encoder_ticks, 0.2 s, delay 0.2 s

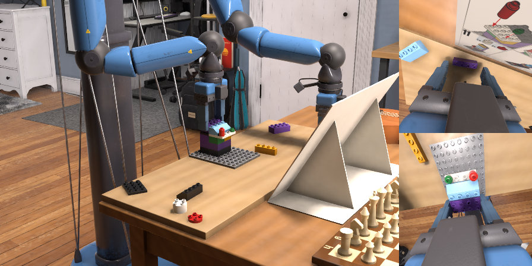R joints -43 -6 107 0 -101 43, 303 0 110, 0 0 -100, 0 -100 0, 63. L joints 1 22 63 0 -86 10, 556 222 70, 0 0 -100, 18 -98 0, 76. Torso joints 757. Base. Camera 1198 -1174 561, -59 74 -31, 78 62 -1
1559,1980,3261,2050,897,2539,63,2056,2302,2763,2046,1072,2158,76,757,0,0,2048

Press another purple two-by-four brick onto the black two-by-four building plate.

1560,1979,3235,2050,924,2537,53,2057,2307,2755,2046,1075,2157,76,756,0,0,2048
